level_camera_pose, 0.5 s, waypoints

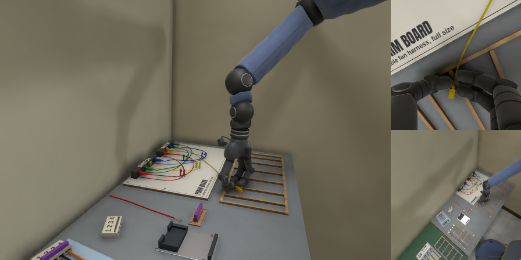R 152 438 852, -2 100 0, 73 1 68, 7, tips 0 -18 159, 15 10 160, -15 12 158. Base. Camera 446, 1 27 96, 100 -4 0
R538609463498600500573501568007t500500500i500500500m500500500 B500500500

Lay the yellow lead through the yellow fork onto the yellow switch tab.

R538610463498600500573502568002i500496500m500494501
